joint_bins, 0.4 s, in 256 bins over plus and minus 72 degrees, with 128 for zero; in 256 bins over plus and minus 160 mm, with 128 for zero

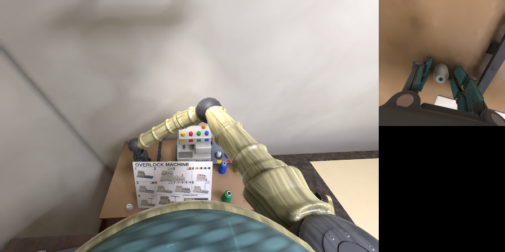R joints 81 2 58 80 86 56 -88, 679 176 25, 0 0 -100, -18 -98 0, 54. Torso joints 835. Base. Head -13 46. Camera 129 -18 925, 68 -16 -72, -22 -97 0

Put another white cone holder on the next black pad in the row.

128 128 128 128 128 128 128 43 128 128 128 128 128 128
